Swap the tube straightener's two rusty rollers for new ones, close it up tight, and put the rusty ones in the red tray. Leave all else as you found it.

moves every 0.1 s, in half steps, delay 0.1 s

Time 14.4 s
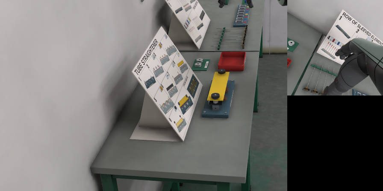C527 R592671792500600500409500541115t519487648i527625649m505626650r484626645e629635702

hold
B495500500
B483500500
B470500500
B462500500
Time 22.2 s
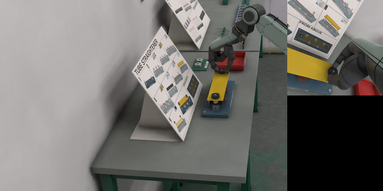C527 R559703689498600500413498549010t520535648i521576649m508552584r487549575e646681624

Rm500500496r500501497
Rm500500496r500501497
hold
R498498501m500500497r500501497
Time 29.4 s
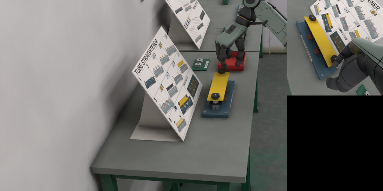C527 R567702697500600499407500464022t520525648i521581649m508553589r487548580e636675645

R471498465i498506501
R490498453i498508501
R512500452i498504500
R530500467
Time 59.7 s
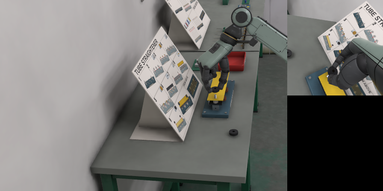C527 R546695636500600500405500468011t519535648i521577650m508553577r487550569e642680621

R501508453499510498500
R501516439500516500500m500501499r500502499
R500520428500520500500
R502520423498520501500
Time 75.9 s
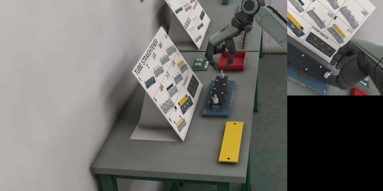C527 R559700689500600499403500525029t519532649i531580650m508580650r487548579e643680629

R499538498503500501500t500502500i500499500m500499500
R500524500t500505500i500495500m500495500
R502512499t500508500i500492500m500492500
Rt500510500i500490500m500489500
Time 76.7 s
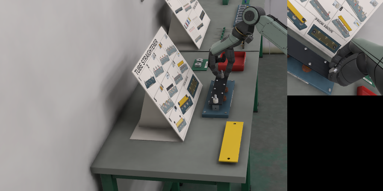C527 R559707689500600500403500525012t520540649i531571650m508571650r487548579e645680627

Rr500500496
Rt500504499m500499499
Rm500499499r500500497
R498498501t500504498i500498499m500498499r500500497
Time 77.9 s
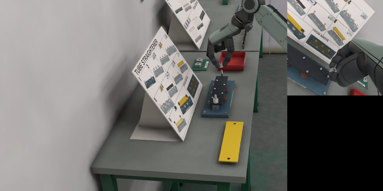C527 R558695686500600500403500525008t520543648i531570650m508570649r487550569e641680629

R476506425t500507498i499496499
R472506411t500508498m500496499
R469506406
R468508404
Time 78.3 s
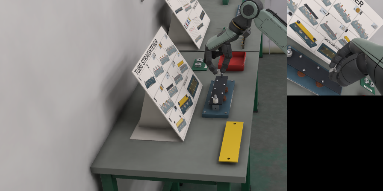C527 R553695667500600500403500525008t520543648i530570650m508570650r486552568e645681622

R468508404
R469508406
R469508406
R468508404
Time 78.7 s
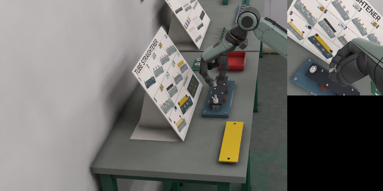C527 R546697645500600501403500525008t520543648i530570650m508570650r486552568e648681618

R468512404
R469518406
R469522406
R469524406
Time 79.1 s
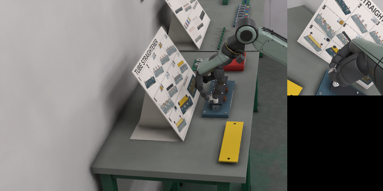C527 R540700624500600501403500525008t520543648i530570650m508570650r486552568e646681616

R468524409
R468526409
R470528408
R471526410
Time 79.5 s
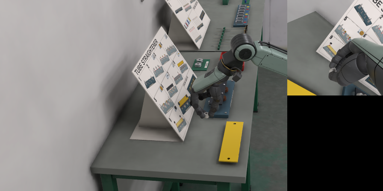C527 R533706603500600501403500525008t520543648i530570650m508570650r486552568e641680613

R474522421
R478518433
R483524448
R487532464
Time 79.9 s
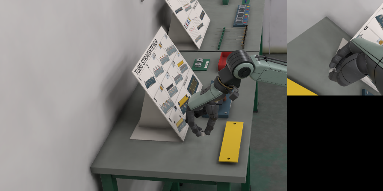C527 R528711586500600500403500525008t520543648i530570650m508570650r486552568e636679609

R494536483
R497532495
R500520500
hold
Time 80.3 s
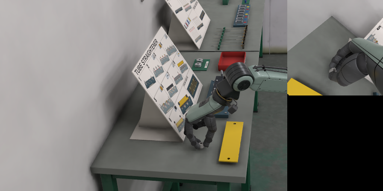C527 R527718582500600500403500525008t520543648i530570650m508570650r486552568e636679609

hold
hold
hold
Rt499504499i500498500m500498499
Rt500501500i500499500m500499500
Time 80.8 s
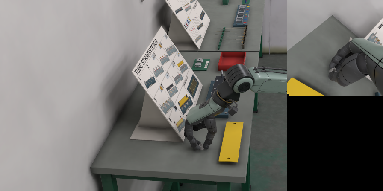C527 R527719582500600500403500525008t519543648i530570650m508570650r486552568e636679609

Rt500499500i500501500m500501500
hold
Rt500499500i500502500m500501500
Rm500502500
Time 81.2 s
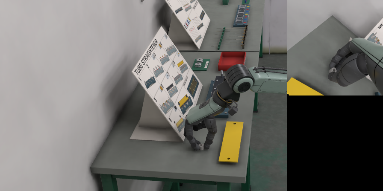C527 R527719582500600500403500525011t519541649i531572650m508571650r486552568e636679609

Rt500495500i500505500m500505500
Rt500492500i500508500m500509500r500498505
Rt500492500r500499506
Rm500504500r500499506
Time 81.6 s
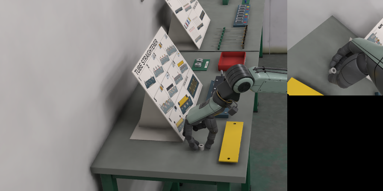C527 R527719582500600500403500525023t519536649i531578650m508578650r486550570e636679609

Rr501499506
Rr501499505
R500492500r500498505
R500472500
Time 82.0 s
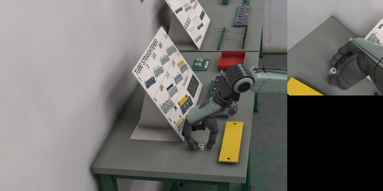C527 R527718582500600500403500525029t519532649i531580650m508580650r487549578e636679609

R503458505
R507458519
R513464536
R521474552
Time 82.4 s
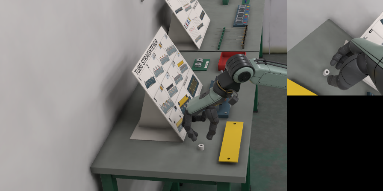C527 R528709587499600500403500525029t519532649i531580650m508580650r486548580e636680610

R527478567
R531476585
R536474594
R536474596
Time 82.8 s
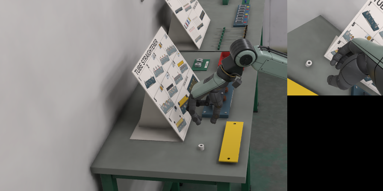C527 R535704605499600499403500525029t519532649i531580650m508580650r486548580e643681614

R536474596
R536474596
R534474590
R528476580
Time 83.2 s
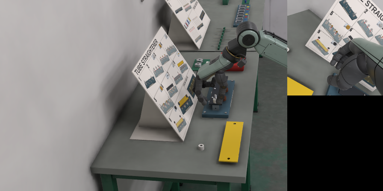C527 R542698626499600499403499525029t519532649i531580650m508580650r486548580e648681617

R524486566
R520500553
R513516536
R505534515
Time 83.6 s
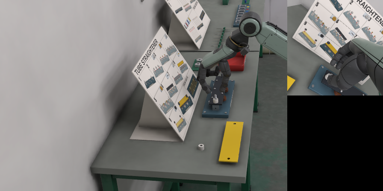C527 R546698638500600499403500525029t519532649i531580650m508580650r486548580e650681617

R501544502
R500546500
R500534500t500504500i500496500m500496500
R500518500t500507500i500493500m500493500
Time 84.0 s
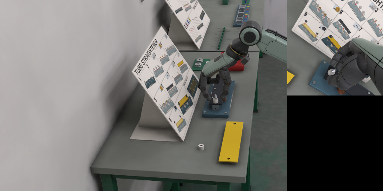C527 R546707638500600500403500525028t519533649i531580650m508580650r486548580e654681616

Rt500510500i500490500m500490500
Rt500505500i500494500m500494500
Rt500504500i500494500m500494500
Rt500501499i500498499m500498499
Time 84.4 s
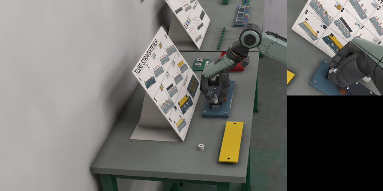C527 R546707638500600500403500525012t519540649i531571650m508571651r486548580e655681616

Rt501506498i499497499m500497498r500501498
Rt501509497i499497498m499496497r501500496
Rt501510497i499496499
Rr500500496
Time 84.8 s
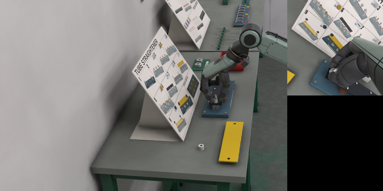C527 R546707638500600500403500525008t520542648i530569650m508570649r487548576e655681616

Rt500508498i499496499m500496499r500500497
R500492500r500500497
R500472500t499508498r500501497
R500456500
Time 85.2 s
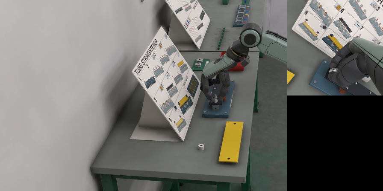C527 R546705638500600500403500525008t520543648i530569650m508570650r487548573e654681616

R500452500r500501497
R496460493
R491476482r500501497
R485496470
